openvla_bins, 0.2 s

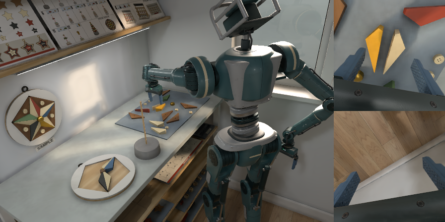R 707 310 1549, 6 88 48, -60 -35 72, 110. L -73 -67 1745, 12 84 53, -79 -24 56, 80. Base. Camera 1700, -8 -87 -48

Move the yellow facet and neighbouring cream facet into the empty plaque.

128 128 128 128 128 128 255 135 132 130 118 125 135 199 128 128 128
